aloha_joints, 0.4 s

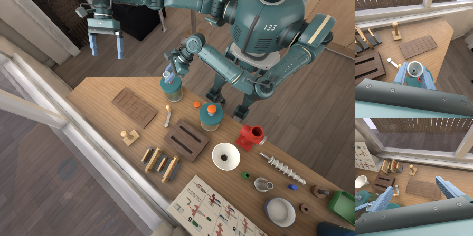R joints 107 53 -67 63 -87 84 -12, 613 -386 403, 64 29 -71, 41 -91 -1, 110. L joints 87 -8 -67 81 -129 83 46, 504 -195 262, 56 -41 -72, -59 -81 1, 32. Torso joints 408. Base. Camera 754 185 885, -18 -32 -93, -63 77 -14
[1.526, -0.141, -1.165, 1.413, -2.260, 1.443, 0.809, 0.29, 1.875, 0.925, -1.174, 1.095, -1.521, 1.461, -0.204, 1.00, 0.408, 0.000, 0.000, 0.000]

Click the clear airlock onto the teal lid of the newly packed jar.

[1.461, -0.210, -1.185, 1.270, -2.160, 1.229, 0.487, 0.25, 1.875, 0.924, -1.174, 1.094, -1.520, 1.461, -0.204, 1.00, 0.408, 0.000, 0.000, 0.000]
